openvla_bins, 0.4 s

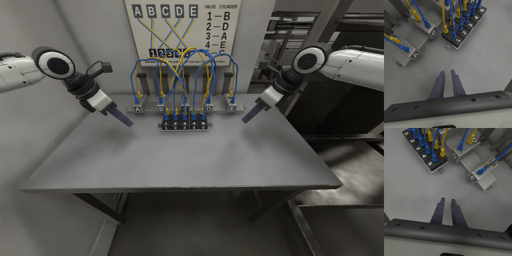R 229 -42 528, -23 49 84, 71 -51 49, 21. L -260 -26 516, 23 48 85, 73 49 -48, 21. Base. Head 0 43. Camera 438, 0 -73 -68

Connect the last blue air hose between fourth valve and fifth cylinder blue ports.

129 137 121 110 122 109 41 101 129 125 110 134 147 41 128 128 128 128 128
